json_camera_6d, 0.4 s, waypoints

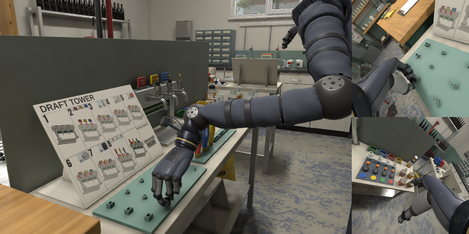R 632 -378 1421, 0 97 26, -65 -19 73, 96, tips 15 -12 123, 21 106 124, 4 106 125, -13 107 122, -28 104 102. L -23 208 682, 1 97 26, 67 -20 72, 11, tips 15 -32 125, 24 -58 125, 6 -58 125, -10 -41 60, -22 -41 54. Base. Camera 1233, 0 -97 -26
{"right": {"position": [0.632, -0.378, 1.421], "rotation": [-0.757, 0.172, -0.630, -0.653, -0.194, 0.732], "gripper": 0.096, "thumb": [0.015, -0.012, 0.123], "index": [0.021, 0.106, 0.124], "middle": [0.004, 0.106, 0.125], "ring": [-0.013, 0.107, 0.122], "little": [-0.028, 0.104, 0.102]}, "left": {"position": [-0.023, 0.208, 0.682], "rotation": [-0.744, -0.169, 0.646, 0.668, -0.197, 0.717], "gripper": 0.011, "thumb": [0.015, -0.032, 0.125], "index": [0.024, -0.058, 0.125], "middle": [0.006, -0.058, 0.125], "ring": [-0.010, -0.041, 0.060], "little": [-0.022, -0.041, 0.054]}, "base": [0.000, 0.000, 0.000]}

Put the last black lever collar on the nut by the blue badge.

{"right": {"position": [0.632, -0.378, 1.422], "rotation": [-0.757, 0.172, -0.630, -0.653, -0.194, 0.732], "gripper": 0.096, "thumb": [0.015, -0.012, 0.123], "index": [0.021, 0.106, 0.124], "middle": [0.004, 0.106, 0.125], "ring": [-0.013, 0.107, 0.122], "little": [-0.028, 0.104, 0.102]}, "left": {"position": [-0.019, 0.113, 0.735], "rotation": [-0.671, -0.190, 0.716, 0.741, -0.176, 0.648], "gripper": 0.000, "thumb": [0.015, -0.040, 0.123], "index": [0.023, -0.056, 0.124], "middle": [0.006, -0.054, 0.124], "ring": [-0.010, -0.042, 0.058], "little": [-0.022, -0.041, 0.053]}, "base": [0.000, 0.000, 0.000]}
